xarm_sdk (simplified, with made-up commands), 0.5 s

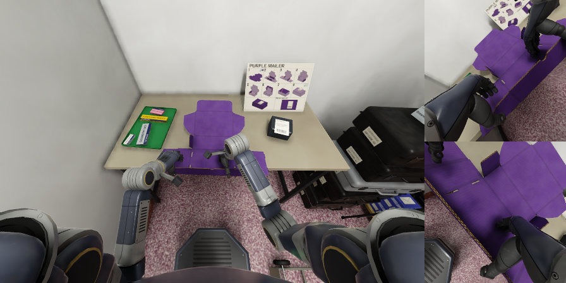R 431 -61 836, -31 -9 -95, 92 23 -32, 96, tips 15 -9 122, 21 106 124, 4 110 125, -13 106 122, -28 103 103. L 414 160 878, 17 -5 -98, -95 28 -17, 50, tips 15 -15 125, 21 -80 125, 4 -80 126, -12 -80 122, -28 -82 110. Base. Head 0 52. Camera 102 0 1460, 62 0 -79, 0 -100 0
right.set_servo_cartesian([430.5, -60.8, 836.4, -161.2, 0.4, 104.0])
right.set_gripper_position(850)
right.move_thumb(15.4, -9.0, 122.5)
right.move_index(21.1, 105.5, 124.0)
right.move_middle(4.2, 109.6, 124.6)
right.move_ring(-12.8, 106.4, 122.0)
right.move_little(-27.9, 103.0, 103.0)
left.set_servo_cartesian([413.6, 160.4, 877.7, -170.0, 0.1, -106.3])
left.set_gripper_position(443)
left.move_thumb(15.3, -14.5, 124.6)
left.move_index(21.2, -79.5, 125.5)
left.move_middle(4.0, -79.6, 125.7)
left.move_ring(-12.3, -80.0, 121.5)
left.move_little(-27.9, -82.1, 109.5)
base.move(0.0, 0.0, 0.0)
head.move(0.0, 52.0)

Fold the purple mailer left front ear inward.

right.set_servo_cartesian([426.8, -62.1, 824.2, -157.7, 0.1, 104.2])
right.move_thumb(16.8, -8.1, 123.0)
right.move_index(21.0, 105.9, 124.8)
right.move_middle(2.7, 115.9, 124.7)
right.move_ring(-12.7, 105.8, 122.0)
right.move_little(-27.8, 103.7, 102.6)
left.set_servo_cartesian([460.0, 130.7, 856.6, -170.1, -0.1, -119.3])
left.set_gripper_position(445)
left.move_thumb(15.4, -14.5, 124.6)
left.move_index(21.2, -79.7, 125.5)
left.move_middle(4.1, -79.6, 125.7)
left.move_ring(-12.3, -80.2, 121.6)
left.move_little(-27.9, -82.3, 109.5)
base.move(0.1, 0.0, 0.0)
